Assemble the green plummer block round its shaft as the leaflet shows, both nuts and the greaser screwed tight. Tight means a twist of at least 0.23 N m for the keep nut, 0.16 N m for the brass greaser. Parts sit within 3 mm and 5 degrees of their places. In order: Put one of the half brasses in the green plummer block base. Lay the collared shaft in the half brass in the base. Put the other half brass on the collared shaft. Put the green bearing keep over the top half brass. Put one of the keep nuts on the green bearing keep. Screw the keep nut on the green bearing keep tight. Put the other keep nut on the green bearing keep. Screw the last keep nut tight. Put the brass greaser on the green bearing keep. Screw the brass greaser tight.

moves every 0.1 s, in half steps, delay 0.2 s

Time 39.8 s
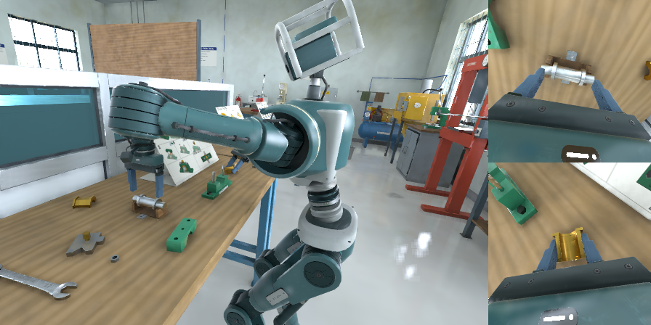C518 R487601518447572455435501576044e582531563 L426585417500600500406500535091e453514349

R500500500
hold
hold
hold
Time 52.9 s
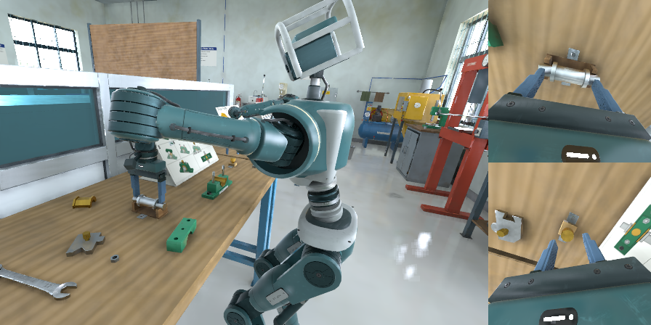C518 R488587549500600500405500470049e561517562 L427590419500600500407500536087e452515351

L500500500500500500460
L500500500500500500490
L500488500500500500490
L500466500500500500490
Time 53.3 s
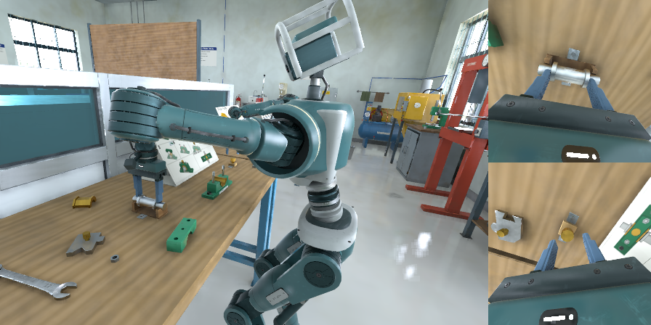C518 R488587549500600500405500470049e561517562 L427590419500600500407500536070e452515351

L501434504
L507404511e511464497
L522400524e508458507
L543418543e501462523
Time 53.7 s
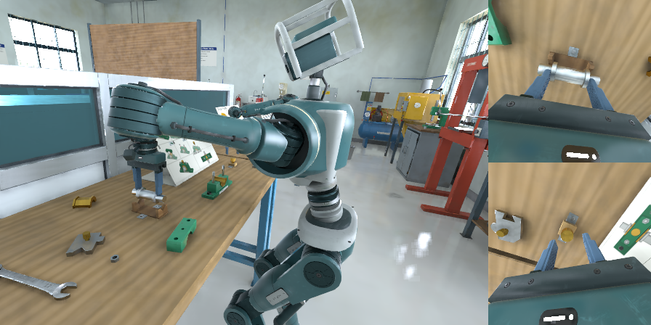C518 R488587548500600500405500470049e561517562 L427581419500600500407500536070e453514350

L560446561e496462539
L572474571e490470551
L575490574e488476559
L577496575e489476568
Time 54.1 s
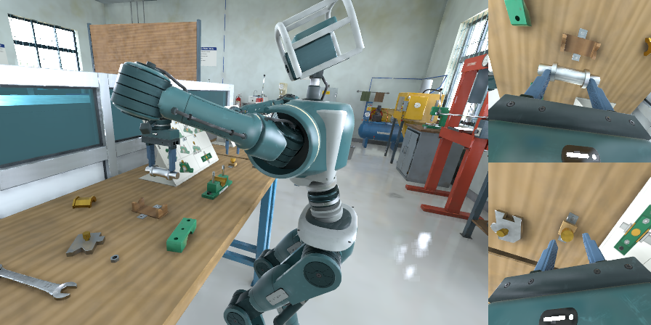C518 R488587549500600500405500470049e561517562 L437566429500600499407500536070e453505355

L577498575e493476573
L577496575502498501500e496478578
L579496575e501478584
L577496575e506478588
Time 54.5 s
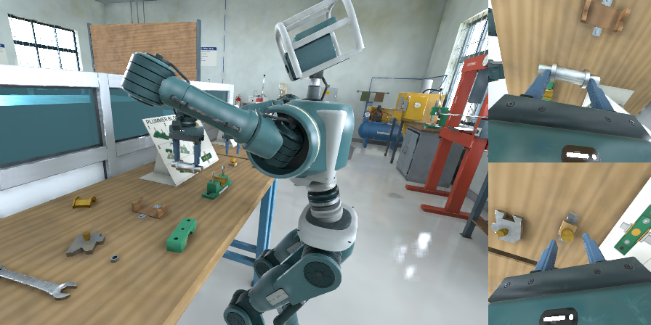C518 R488587549500600500405500470049e561517562 L454566446500600499407500536070e451500370

L575500574e509484589
L573508574e513490592
L558524556e511502577
L534546532e504514552
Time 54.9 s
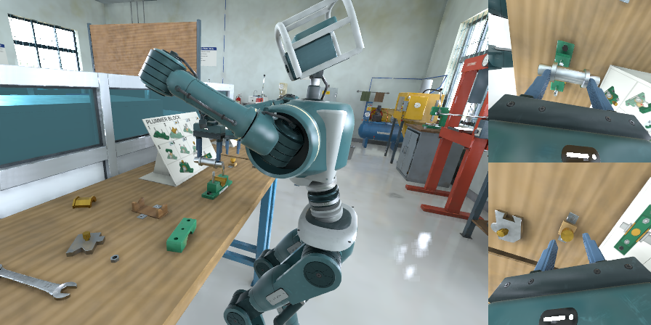C518 R488587549500600500405500470049e561517562 L471567462500600499406500535070e451495389

L512550510
L502534501
L500516500
L500506500
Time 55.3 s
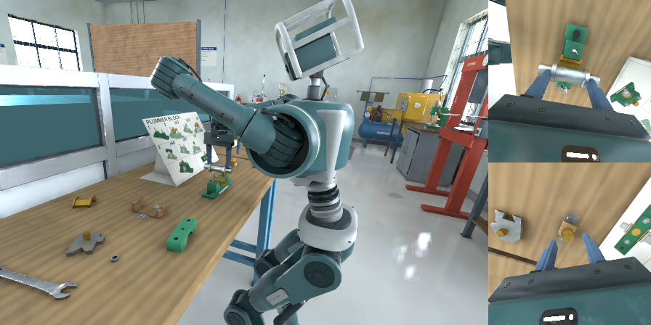C518 R488587549500600500405500470049e561517562 L478576468501600500406501535070e452498401

hold
hold
R500500500
L500498500
hold
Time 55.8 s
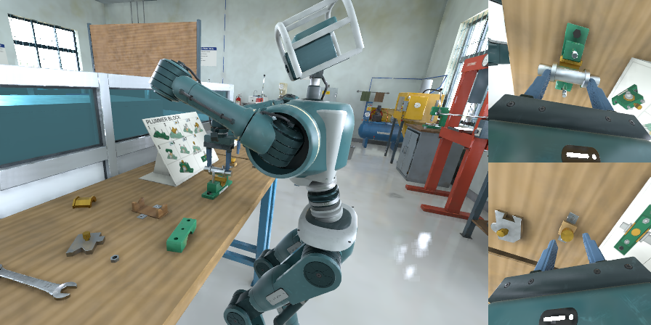C518 R488587549500600500405500470049e561517562 L478578468500600500406501535070e452499402

L500496500
hold
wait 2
L502508501499502502500
L504522501
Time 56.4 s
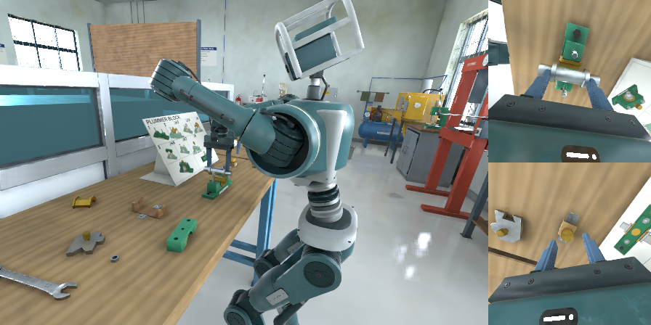C518 R488587549500600500405500470049e561517562 L478578468501600500406501535070e452499402

L504528501
L500524500
L501520498
L500514500
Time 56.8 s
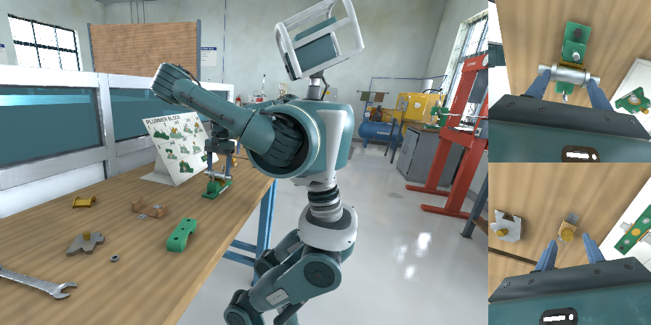C518 R488587549500600500405500470049e561517562 L478584469500600499407500536070e452501404

L500508500
hold
hold
L501498498
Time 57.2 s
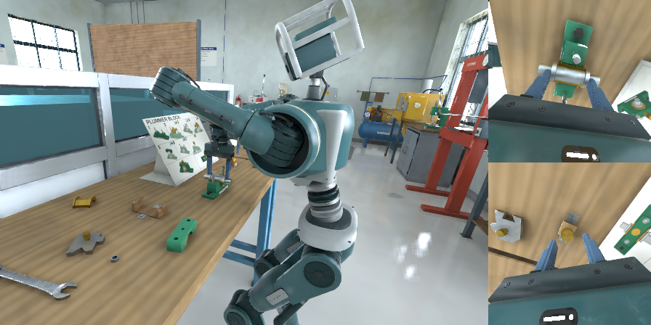C518 R488587549500600500405500470049e561517562 L478587469500600500407500536070e451503405

L501500498500500500515
hold
hold
L500500500
hold
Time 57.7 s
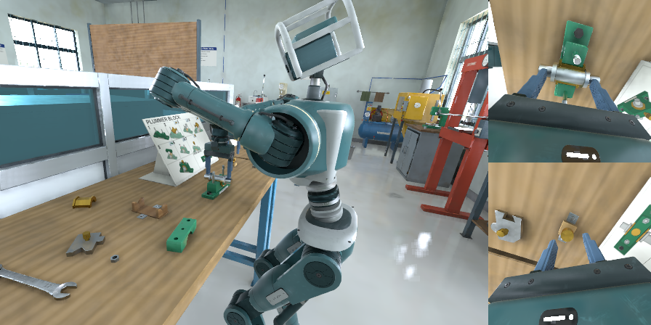C518 R488587549500600500405500470049e561517562 L478587468500600500407500536085e451504404

hold
L500476500e506482495
L496452499
L478436491503496499500
L454436479507492498500
